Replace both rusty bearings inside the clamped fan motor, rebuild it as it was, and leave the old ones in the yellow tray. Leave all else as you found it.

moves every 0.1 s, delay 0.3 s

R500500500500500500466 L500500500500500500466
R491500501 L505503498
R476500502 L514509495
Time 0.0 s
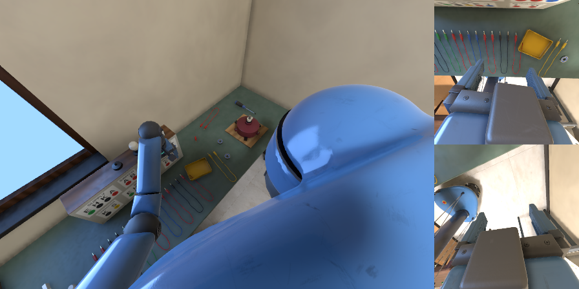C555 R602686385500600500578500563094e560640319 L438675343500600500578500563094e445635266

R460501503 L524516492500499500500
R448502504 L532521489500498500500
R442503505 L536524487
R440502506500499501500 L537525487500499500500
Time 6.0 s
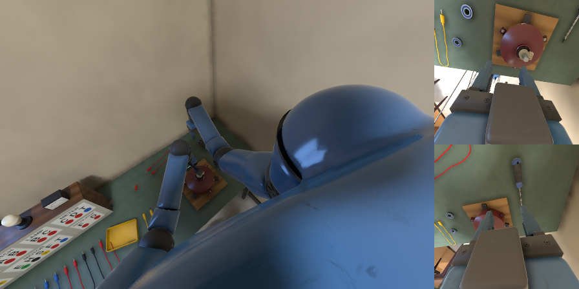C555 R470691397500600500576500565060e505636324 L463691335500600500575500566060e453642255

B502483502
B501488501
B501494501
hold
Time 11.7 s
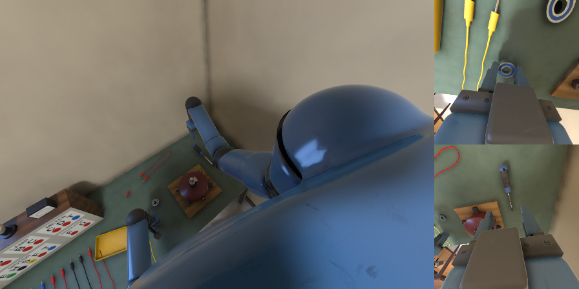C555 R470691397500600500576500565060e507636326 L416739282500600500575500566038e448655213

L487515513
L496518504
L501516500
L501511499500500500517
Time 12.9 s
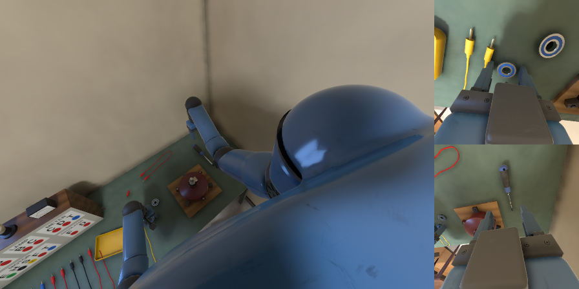C555 R470691397500600500576500565060e507636326 L408745291500600500574500567055e441653226

hold
L500486501
L503472502
L512467508
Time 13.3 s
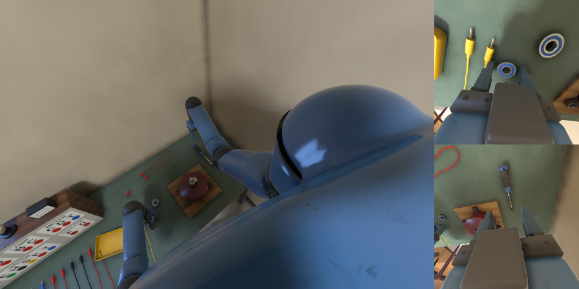C555 R470691397500600500576500565060e507636326 L407745291500600500574500567055e440653227

L523467516500500500504
L531467523
L536469527
L537470529500501499500
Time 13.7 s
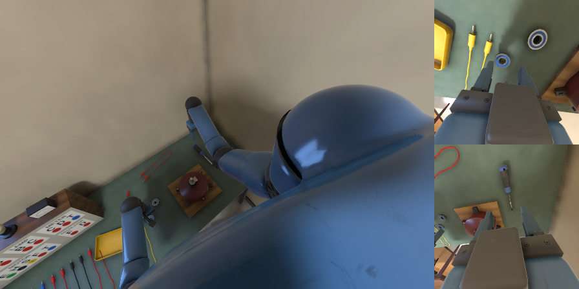C555 R470691397500600500576500565060e507636326 L411734294500600500574500567055e443654224

L537469528
L537469528
L538469528
L538470528
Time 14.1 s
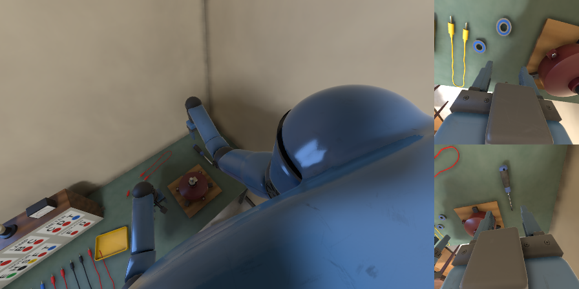C555 R470691397500600500576500565060e507636326 L426720306500600500575500566059e445653227

L538473529500501500500
L539479530
L541485531
L540491531
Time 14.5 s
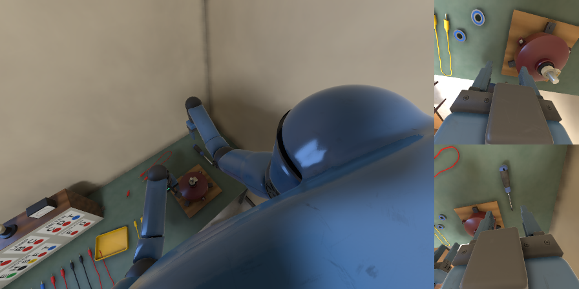C555 R470691397500600500576500565060e507636326 L443706319500600500575500566059e447651237

L537499528
L525513518
L511525508
L502529502
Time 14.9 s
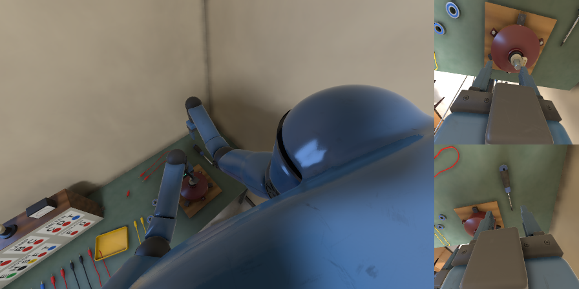C555 R470691397500600500576500565060e507636326 L460701332500600500576500566059e452645251

L500527500
L499521499
L500513499
L500506500
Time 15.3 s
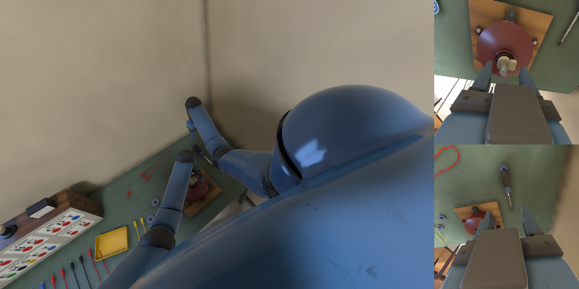C555 R470691397500600500576500565060e507636326 L465711336500600500576500566059e455641257

hold
hold
L500500499500501500479
L500500499
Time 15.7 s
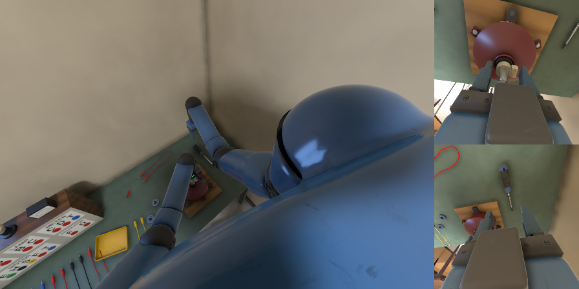C555 R470691397500600500576500565060e507636326 L465717336500600500576500565059e455640258

L500500499500500500500
L500499500
hold
hold
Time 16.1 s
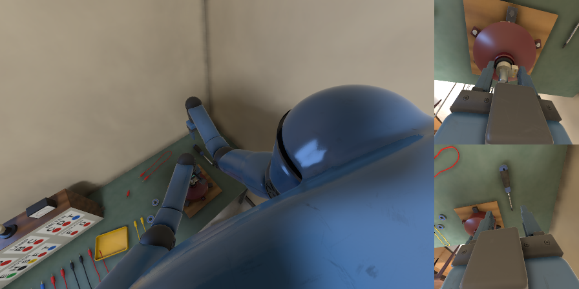C555 R470691397500600500576500565060e507636326 L465717336500600500576500565045e456640258

L500500500500500500495
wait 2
R501513499500500500492 L500484499
R503526499 L500469499
R504529499 L500463497
R503525499 L501464493
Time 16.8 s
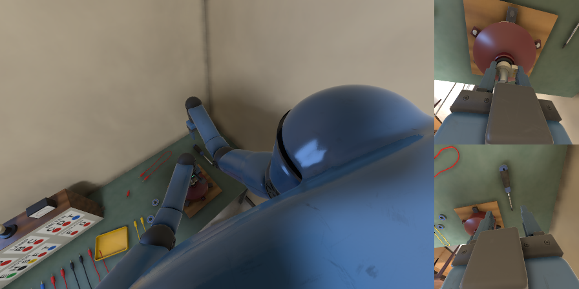C555 R470691397500600500576500565060e507636326 L465717336500600500576500565043e456640258

R502515499 L502479476
L504498459
L505517452
L505529452
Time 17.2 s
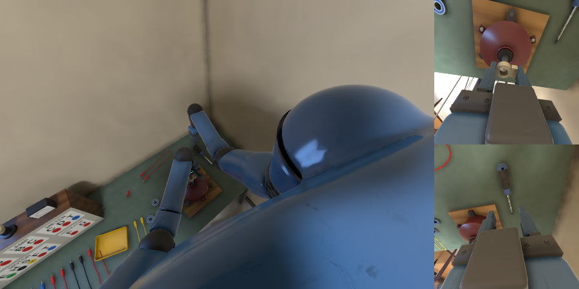C555 R471703396500600500576500565052e508636326 L465702334500600501576500565043e455643255

L504537455
L504540458
L504542460
L504542460
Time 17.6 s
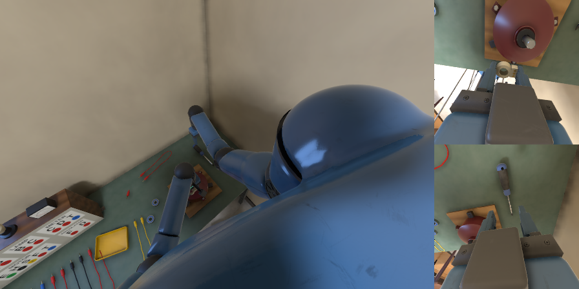C555 R472704397500600500576500565052e508637326 L467707316500600500576500565043e454651237

L504541461
L504539466
L502536478
L501532491
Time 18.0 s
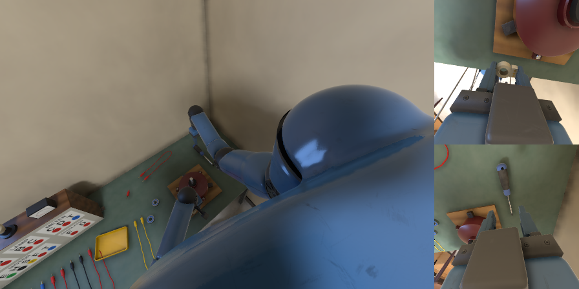C555 R472704396500600500576500565052e508637326 L469725297500600500576500565043e452654220

L500523499
L500514501500500500517
L500506500
hold
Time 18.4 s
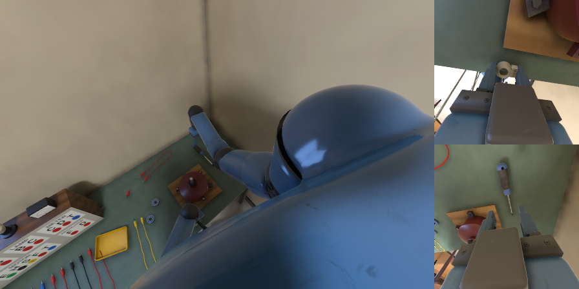C555 R472704397500600500576500565052e508637326 L470742288500600500576500565043e451655216

hold
hold
L500500500
hold
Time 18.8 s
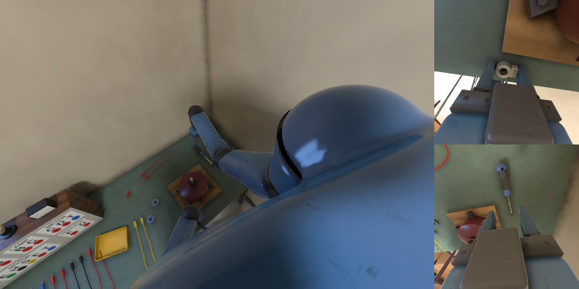C555 R472704396500600500576500565052e508637326 L470746287500600500576500565057e451655216

hold
hold
hold
hold
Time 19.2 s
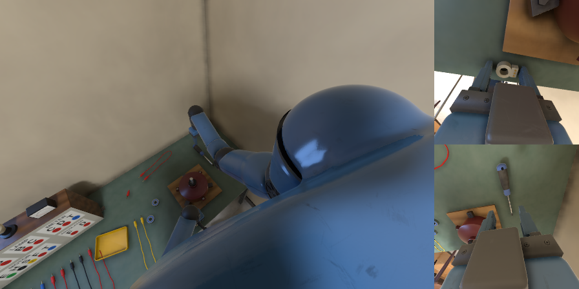C555 R472704396500600500576500565052e508637326 L470746288500600500576500565060e451655217

hold
R499499500
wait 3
L500485501
L500469503
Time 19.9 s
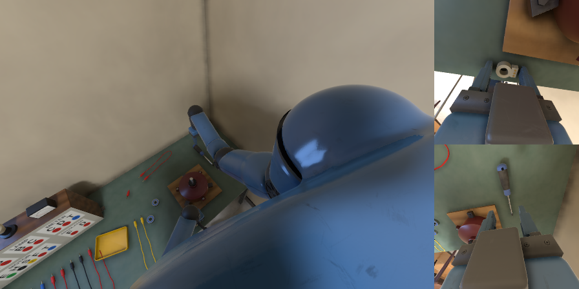C555 R471704396500600500576500565052e508636326 L470746288500600500576500565060e451655217

L498462513
L496462526500500500496
L496461537
L495461543
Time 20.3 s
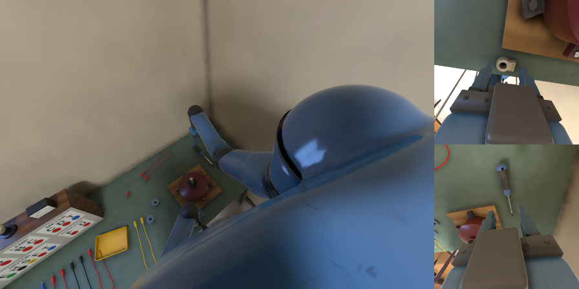C555 R471704396500600500576500565052e508636326 L470737289500600500576500565060e451655215

L495461545
L495461544
L495463545
L494467546
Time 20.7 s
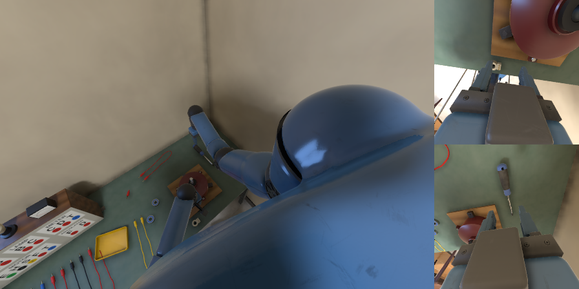C555 R471704396500600500576500565052e508637326 L468720305500600500576500565056e453654225

L494475545
L495487541
L497508526
L499525510
